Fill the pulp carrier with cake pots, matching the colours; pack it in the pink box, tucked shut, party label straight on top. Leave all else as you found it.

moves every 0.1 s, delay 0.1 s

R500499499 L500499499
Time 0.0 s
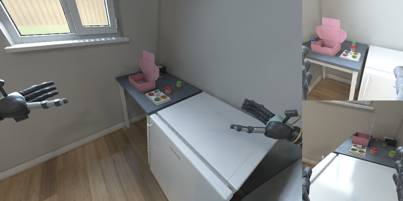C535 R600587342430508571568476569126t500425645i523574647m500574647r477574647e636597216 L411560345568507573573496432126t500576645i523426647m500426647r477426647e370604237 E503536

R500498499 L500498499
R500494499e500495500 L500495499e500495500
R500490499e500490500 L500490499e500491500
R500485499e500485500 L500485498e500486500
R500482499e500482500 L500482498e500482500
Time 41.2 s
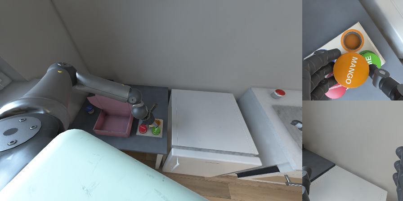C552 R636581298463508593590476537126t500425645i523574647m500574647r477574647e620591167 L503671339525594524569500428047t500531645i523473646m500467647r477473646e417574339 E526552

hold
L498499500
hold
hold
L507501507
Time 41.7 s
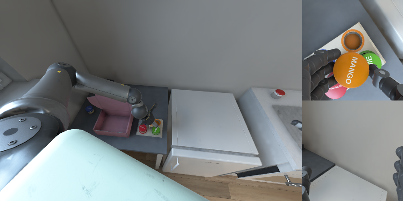C552 R636581298463508593590476537126t500425645i523574647m500574647r477574647e620591167 L503671340525594524569500428047t500531645i523473646m500467647r477473646e417573339 E526552

L515503515
L520507519
L519512519
L512519512
L503523505e511509500
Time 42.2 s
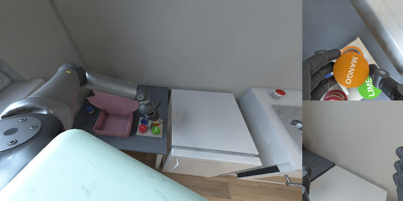C552 R636581297463508593590476537126t500425645i523574647m500574647r477574647e620591167 L512677348525594524569500428047t500531645i523473646m500467647r477473646e425577341 E526552

L499520500
L498516499
L498514499
L499512500
L499507500
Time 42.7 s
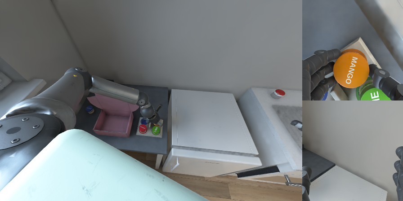C552 R636581297463508593590476537126t500425645i523574647m500574647r477574647e620591167 L512686349525594524569500428047t500531645i523473646m500467647r477473646e428581340 E526552

hold
hold
L498499499
hold
hold
Lt500497500m500504500
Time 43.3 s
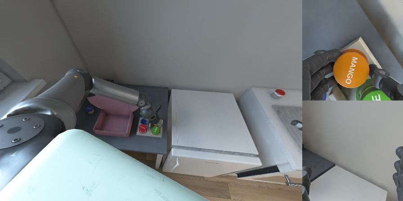C552 R636581297463508593590476537126t500425645i523574647m500574647r477574647e620591167 L512687348525594524569500428047t500531645i523473646m500467647r477473646e428581340 E526552

L499498499t500499500m500501500
Lt500501500i500499500m500499500r500499500
L499498500
L499498500t500501500i500498500m500499500r500498500
L499495500t500502500i500498500m500499500r500498500
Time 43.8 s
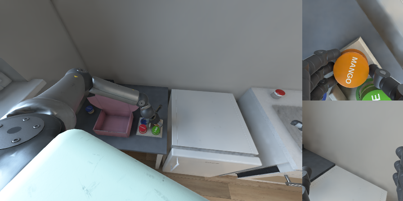C552 R636581297463508593590476537126t500425645i523574647m500574647r477574647e620591167 L512687348525594524569500428050t500533645i523472646m500465647r477472646e428581340 E526552

L498485499t500506500i500494500m500495500r500494500
L495473498500499500500t500509500i500489501m500492500r500489501
L482467494501496499500t500511500i500487501m500490500r500487501
L466468489501493498500m500493499
L453474486501492497500i500494500m500497500r500494500
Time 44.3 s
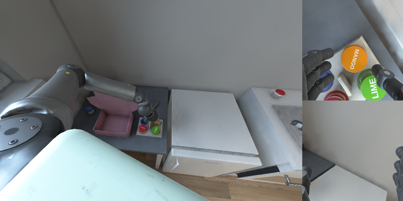C552 R636581297463508593590476537126t500425645i523574647m500574647r477574647e619591167 L504674346525593526573500432068t500542645i523460647m500456647r477460647e417574339 E526552

L448481486501491497500m500501500
L446487487500491498500
L445490488499490498500
L445492490499490498500
L444493491499490499500
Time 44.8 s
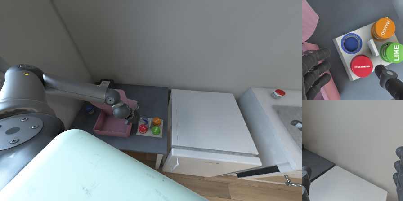C552 R636581298463508593590476537126t500425645i523574647m500574647r477574647e620591167 L476666340524592530584496446070t500544645i523458647m500457647r477457647e390565323 E526552

L445492493499490499500
L444491495499490499500
L444490498499489499500
L445490501498489500500
L445489505498490500500e480478456
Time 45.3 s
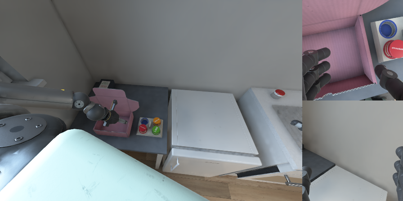C552 R636581298463508593589476537126t500425645i523574647m500574647r477574647e621591167 L447662339519593532593493464070t500544645i523458647m500457647r477457647e372551299 E526552

L445490507499490501500e485481456
L446490510500490501500e489486463
L446492512500490501500
L447493515500490501500
L448495517500491502500
